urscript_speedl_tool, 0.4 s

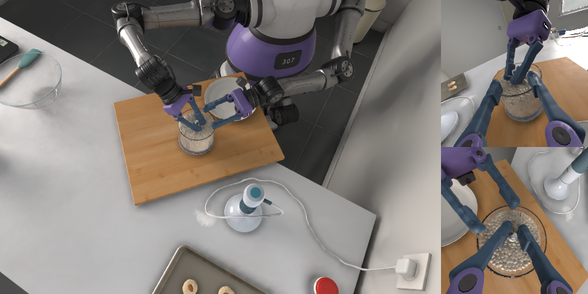R -34 718 424, 57 77 -29, -44 0 -90, 11. L 7 706 448, -90 12 -42, -42 0 91, 50. Camera 1694, 4 90 43, 100 -5 0

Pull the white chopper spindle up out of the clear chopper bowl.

speedl(in_tool([0.001, 0.013, -0.012, 0.00, 0.00, 0.00]), a=5) # right
rq_move(255) # right
speedl(in_tool([0.001, -0.002, 0.014, 0.00, 0.00, 0.00]), a=5) # left
rq_move(128) # left
